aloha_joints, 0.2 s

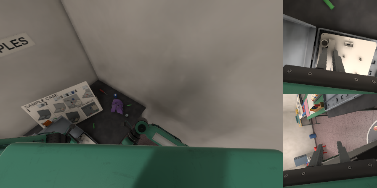R joints 9 12 -60 116 71 -86 18, 166 127 214, -64 58 -50, 46 -23 -86, 36. L joints 34 87 -100 117 28 -26 36, 265 456 55, 20 -12 -97, -51 -86 0, 14. Torso joints 817. Base. Camera 127 5 820, 60 1 -80, 2 -100 0
[0.592, 1.518, -1.746, 2.049, 0.488, -0.458, 0.635, 0.13, 0.159, 0.203, -1.045, 2.033, 1.233, -1.508, 0.309, 0.33, 0.817, 0.000, 0.000, 0.000]

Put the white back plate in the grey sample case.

[0.590, 1.498, -1.747, 2.018, 0.503, -0.443, 0.606, 0.00, 0.159, 0.202, -1.045, 2.032, 1.234, -1.508, 0.309, 0.33, 0.817, 0.000, 0.000, -0.001]
